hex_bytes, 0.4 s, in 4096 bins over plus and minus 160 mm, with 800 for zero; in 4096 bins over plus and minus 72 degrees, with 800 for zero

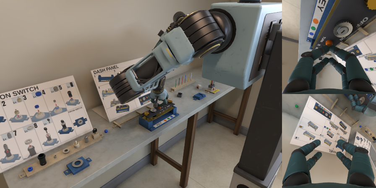R 86 293 1120, -53 84 10, -19 0 -98, 40, tips 19 -28 131, 19 28 131, -19 28 131, -19 -28 131. L 112 531 995, 17 82 55, -96 0 29, 0, tips 19 7 131, 19 -7 131, -19 -7 132, -19 7 132. Base. Camera 1454, 0 44 90, 100 -1 0

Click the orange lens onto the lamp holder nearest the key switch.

800800800800800800A318008008008008008008008008008008008008037FD80F800800800FFF8007EA7EB80082B7E680084B7DE8007BA7E7800800800
